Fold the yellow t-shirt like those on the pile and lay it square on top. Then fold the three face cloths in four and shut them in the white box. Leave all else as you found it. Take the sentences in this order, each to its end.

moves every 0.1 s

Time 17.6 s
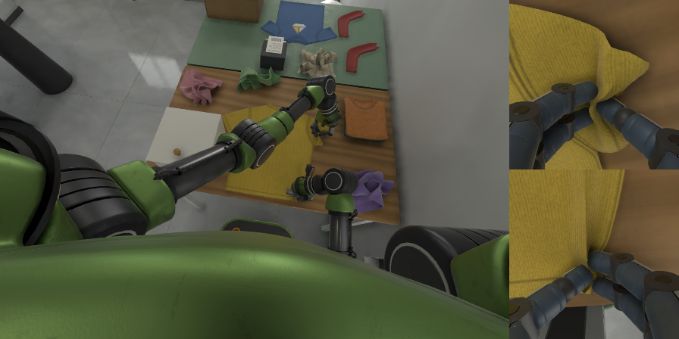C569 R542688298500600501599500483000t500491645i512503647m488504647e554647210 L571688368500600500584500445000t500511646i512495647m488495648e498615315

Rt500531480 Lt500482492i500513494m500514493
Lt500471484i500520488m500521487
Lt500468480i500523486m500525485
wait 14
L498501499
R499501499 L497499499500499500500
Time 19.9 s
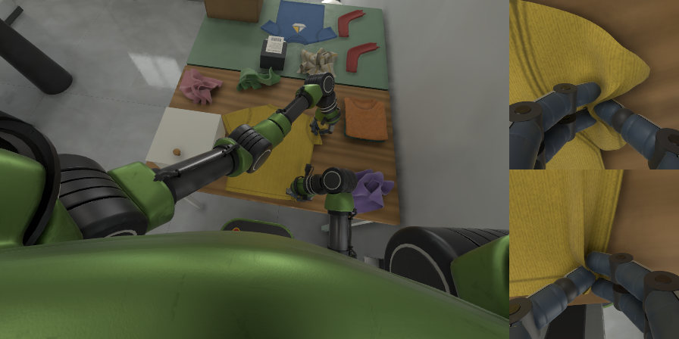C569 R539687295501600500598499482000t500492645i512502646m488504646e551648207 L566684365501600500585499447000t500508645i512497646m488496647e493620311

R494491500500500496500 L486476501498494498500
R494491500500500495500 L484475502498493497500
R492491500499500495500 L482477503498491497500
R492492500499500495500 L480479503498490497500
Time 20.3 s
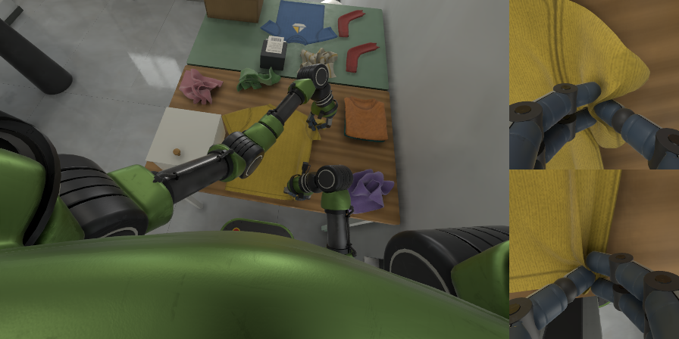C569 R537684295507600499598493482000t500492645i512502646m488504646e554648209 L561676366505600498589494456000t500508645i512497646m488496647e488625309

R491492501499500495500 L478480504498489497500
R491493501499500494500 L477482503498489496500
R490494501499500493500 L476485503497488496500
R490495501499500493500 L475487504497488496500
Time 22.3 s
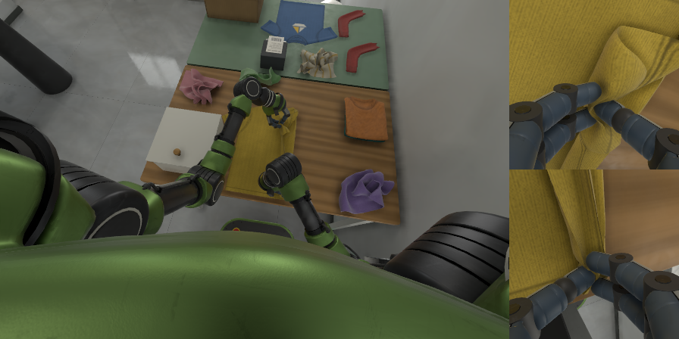C569 R524685298541591493589459483000t500492644i512502646m488504646e560653228 L525682373530595495594472521000t500508645i512497646m488496647e459645293

R498503499 L496512500500498499500
R498502499 L498508499
hold
R500501499
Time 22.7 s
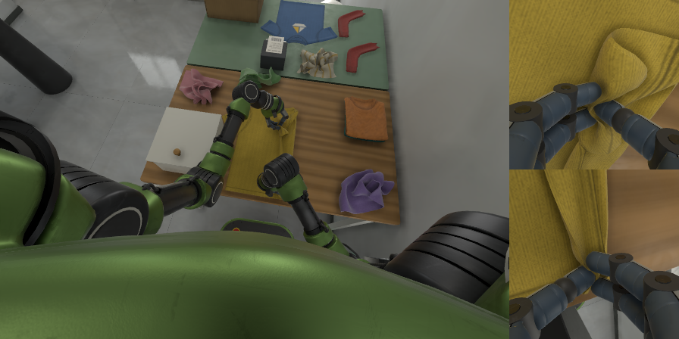C569 R524686298542591493589458483000t500492644i512502646m488504646e560653229 L524685374531595495593471522000t500508645i512497646m488496647e459646292

hold
R500500499
hold
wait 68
R501500499501500505500t500529481 L500500499501500504500
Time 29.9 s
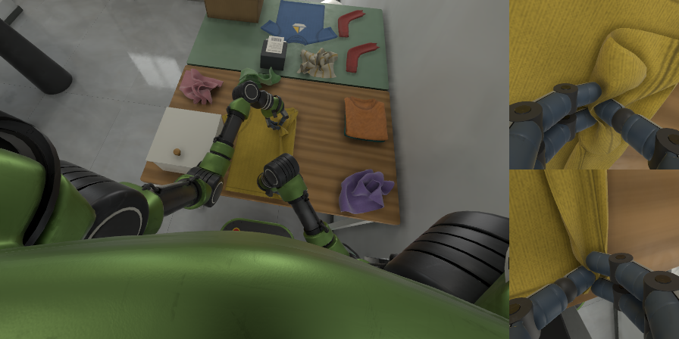C569 R524686298541591493589458483000t500492644i512502646m488504646e560653229 L524685374530595495593471522000t500508645i512497646m488496647e459646292

R502500499501500509500t500524485i500482489m500482489 L500501499501500508500t500476485i500516490m500518489
R503500498502500513500t500507495i500498496m500498496 L501501499502500510500t500494495i500499497m500500496
R503500498502500514500t500490500i500514500m500513500 L502502499502500511500t500513500i500482501m500483500
R503501499503500514500t500486502i500518501m500517501 L502502499502500511500t500518501i500479501m500479500
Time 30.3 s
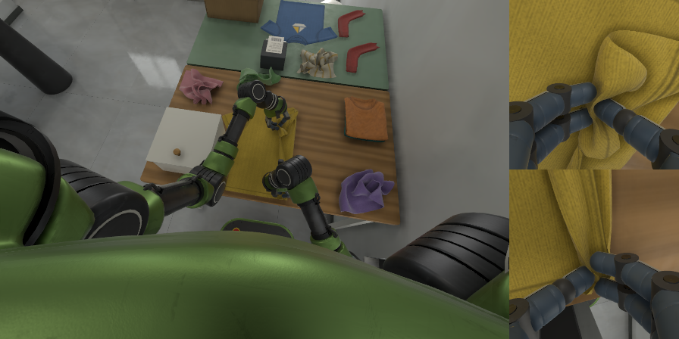C569 R524686298527596495594472482002t500489643i512508645m488509645e561652224 L524686374519598497596482522005t500512643i512489645m488489645e461645293

R503501499502500513500t500483502i500519501m500518501 L501501499502500511500t500522503i500478502m500478501
R502501499502500510500t500491502i500512501m500509501 L500500499501500508500t500511502i500489501m500489501
R500500499501500506500t500497500i500504500 L499500499501500505500t500503500i500496500
R499500499501500504500 L497500499500500504500t500499500
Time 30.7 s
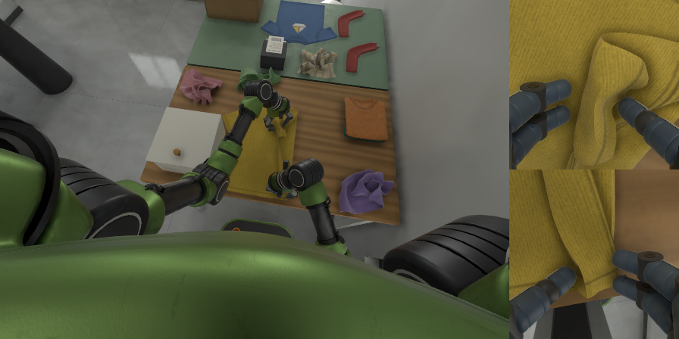C569 R524687298516599497597484482028t500477646i512522646m488522647e561651218 L524686374510600498597491521036t500527646i512474646m488474647e463644294

R498499500501500504500t500503499i500497500m500498500 L495500499501500504500i500501500m500501500
R497500500501500506500t500501500i500499500m500499500 L493500498501500505500
R494499500501500508500 L491500497501500506500
R492500500501500509500 L488500497501500506500
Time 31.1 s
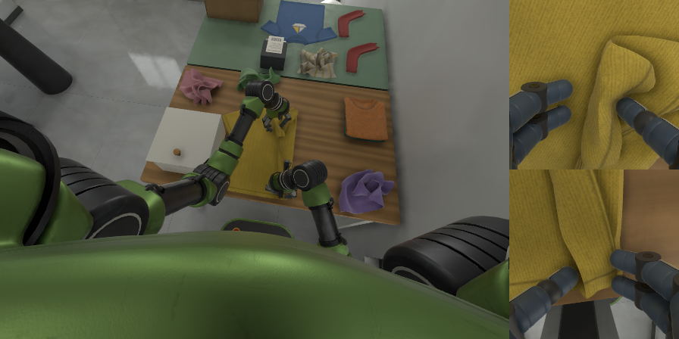C569 R523687298508600498598492482026t500478645i512521646m488521646e561650216 L522686373503600499598497521034t500526646i512475646m488475647e463644294

R490499501502500508500 L486500497
R487500501501500507500 L484500496500500503500
R485500501501500505500 L483499496
R481500502 L481499495
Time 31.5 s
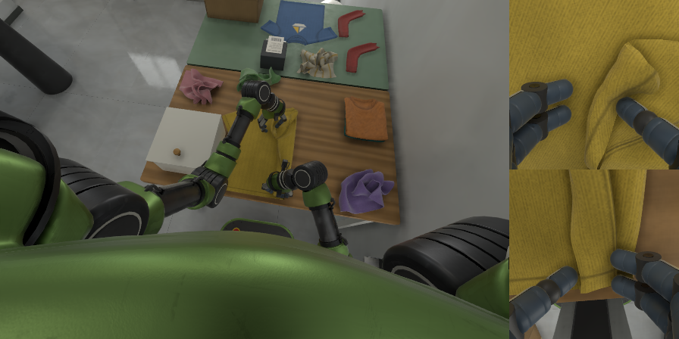C569 R518687299501600500598499482026t500478645i512521646m488521646e561650215 L516686372500600500598500521034t500526646i512475646m488475647e462645292

R477500503 L479500495
R477500503 L480500495
R479500502 L483499496
R485499501 L488499496
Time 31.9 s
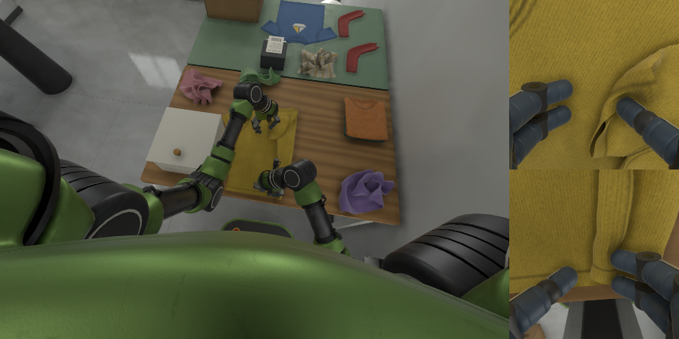C569 R511687300500600500598500482026t500478645i512521646m488521646e562651220 L510687371500600500598500521034t500526646i512475646m488475647e459647289

R489499501 L492499497
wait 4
Ri500499500
hold
R501500499
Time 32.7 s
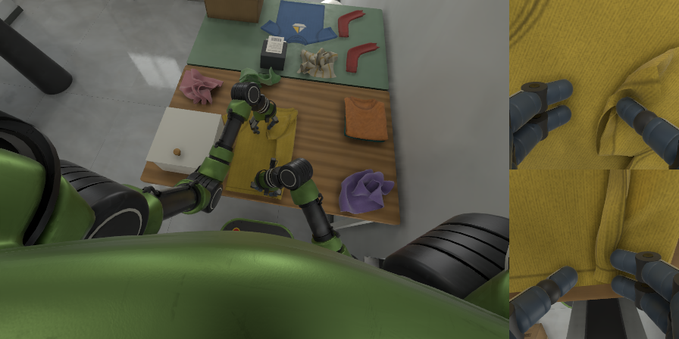C569 R509687301500600500598500482026t500478645i512521646m488521646e562652222 L508687370500600500598500521034t500526646i512475646m488475647e458647289

hold
hold
hold
hold
R499496500e499496501 L499495499e500496500
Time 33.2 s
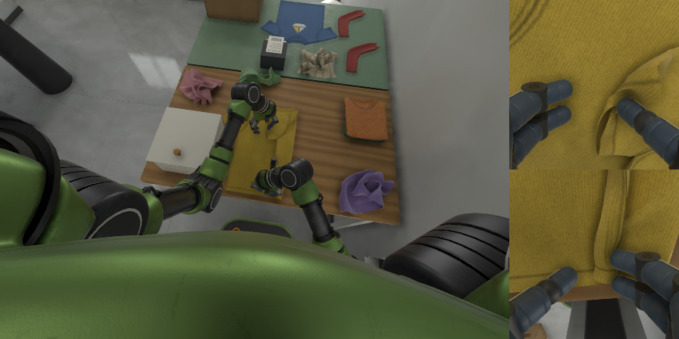C569 R509687301500600500598500482026t500478645i512521646m488521646e562651221 L508686371500600500598500521034t500526646i512475646m488475647e458647289

R499488500i500500501e499489501 L499488499e500489500
R500479499e499481501 L499479499e500481500
R500471499e499477501 L500472499e500476501
R500470499i500500499e499475501 L500470499e500474501
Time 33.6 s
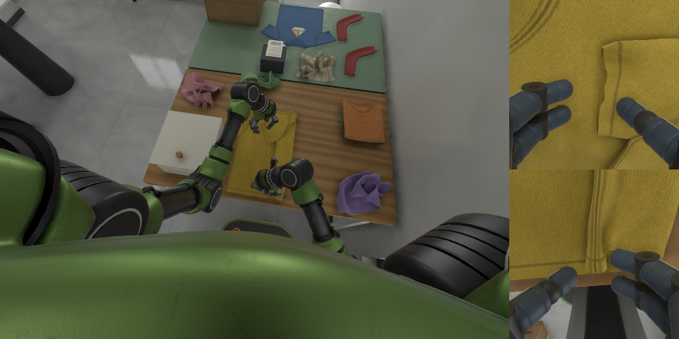C569 R511682298500600500598500483026t500478645i512521647m488521646e564649219 L509682368500600500597500522034t500526646i512475646m488475647e460645286

R500471499i500500499e499475502 L500470499e500474501
R500475499e499475501 L500474500e500475500
R500475499e500475501 L500474500e500475500
R499475499e500475501 L500474500e500475500
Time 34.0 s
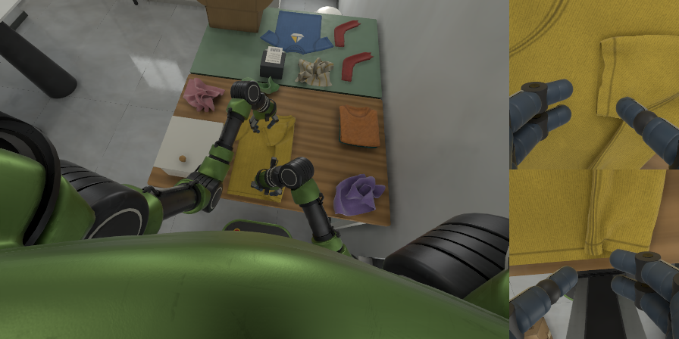C569 R512683300500600500598500483026t500478645i512521646m488521646e566651221 L511683370500600500598500522034t500526646i512475646m488475647e461647288

R499475499e500475501 L500475499e500475500
R500477499e500475500 L500477499e500475499
R500482499e500475499 L500482499e499476498
R500489499e500483499 Le499484498
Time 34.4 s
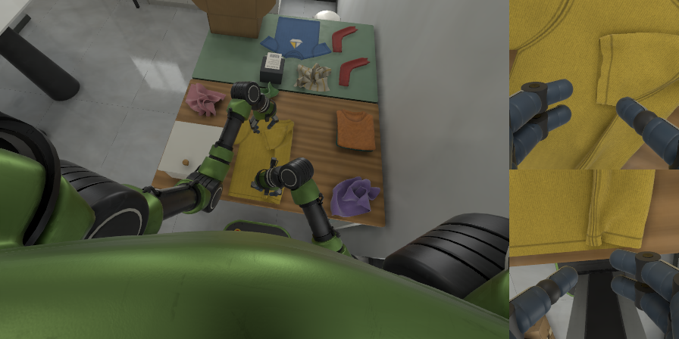C569 R518687300500600500598500483026t500478645i512521646m488521646e572653221 L517687370500600500597500522034t500526646i512475646m488475647e467649288

Re500492500
hold
hold
R497499500 L497498501
R494500500 L494498503
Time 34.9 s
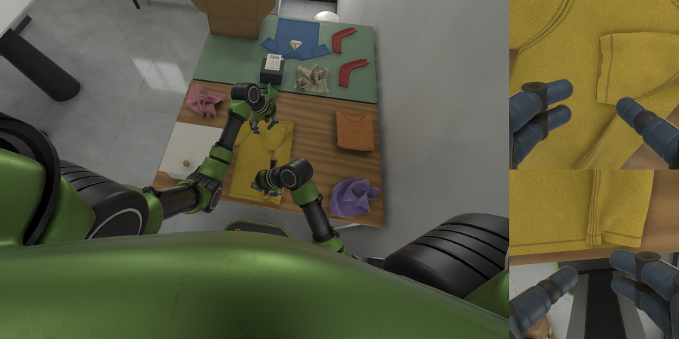C569 R507691298500600500599500483026t500478645i512521646m488521646e562655220 L505691369500600499597500523034t500526646i512475646m488475647e456651286

R488501501 L488499507
R482502502 L483501511
R474504504 L477503516
R469507505500499500500 L472505519
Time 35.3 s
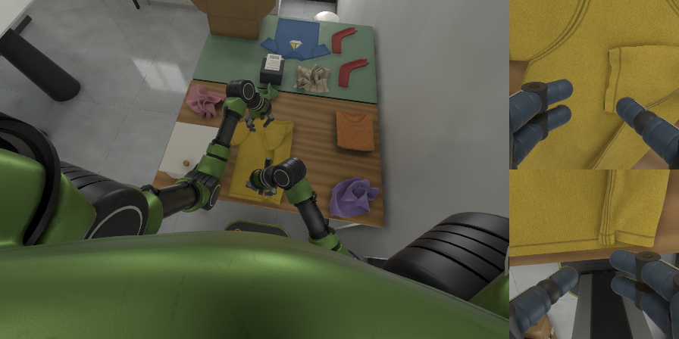C569 R502692300500600500599500483026t500478645i512521646m488521646e561656224 L500691372500600500597500523034t500526646i512475646m488475647e455651288

R467509505 L469508519
R468511504 L469510517501499500500
R470513504 L470511514
R472514504500499501500 L470512512
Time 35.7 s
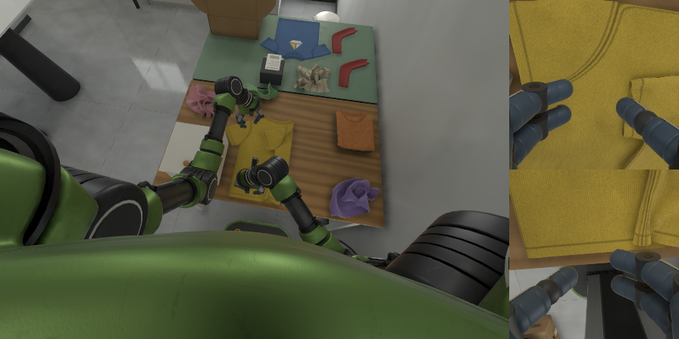C569 R491696301501600500599499484026t500478645i512521646m488521646e558657231 L490695379500600500597500524034t500526646i512475646m488475647e452650291

R473515504 L470513509
R474517504 L469516507
R474520504 L469520505
R475522504 L470524504
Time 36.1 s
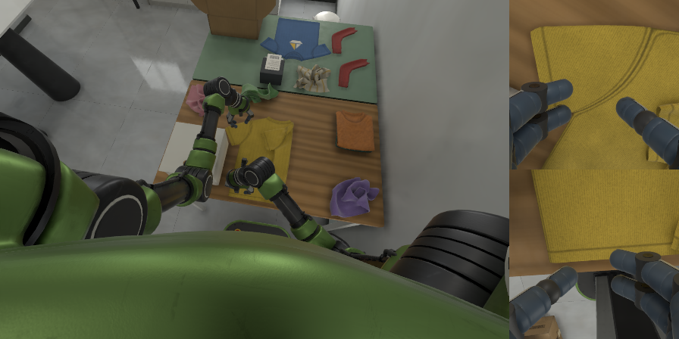C569 R481702303500600500599500485026t500478645i512521646m488521646e555658236 L479700382500600500597500524034t500526646i512475646m488475647e449650292

R478525504 L475527503
R483527503 L482528502
R490526501 L490526501
R496522500 L496523500
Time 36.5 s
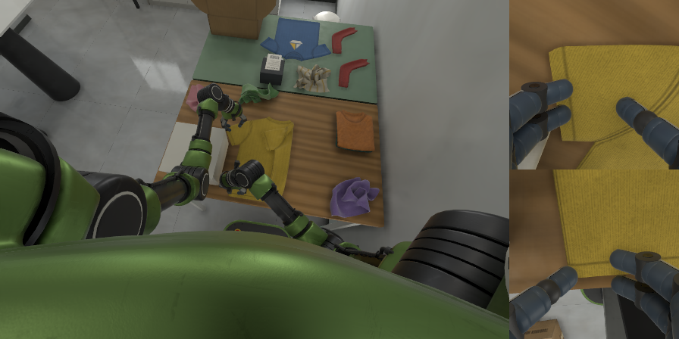C569 R475711304500600500599500485026t500478645i512521646m488521646e552658239 L471710383500600500597500524034t500526646i512475646m488475647e447649292

R500515499 L500517499
R501510499 L501511499
L501505499
hold
